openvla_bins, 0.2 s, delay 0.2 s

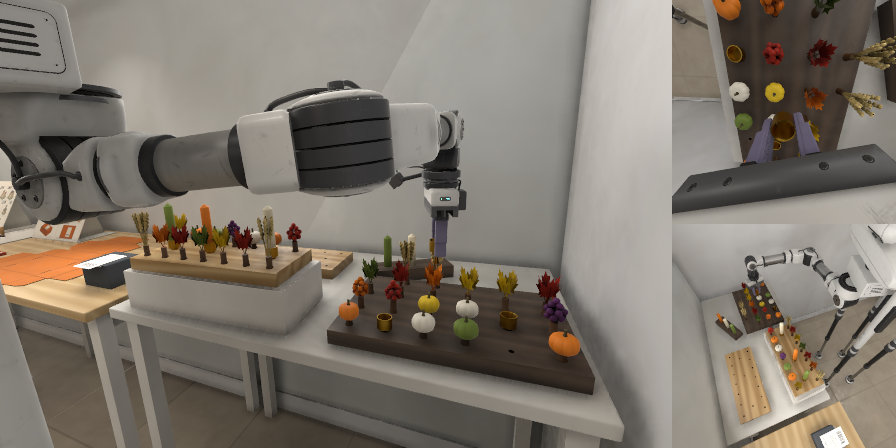R 202 47 662, 4 97 23, 14 -24 96, 28. Base. Camera 382, -5 -97 -23

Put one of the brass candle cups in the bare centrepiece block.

108 123 160 128 128 128 52 128 128 128
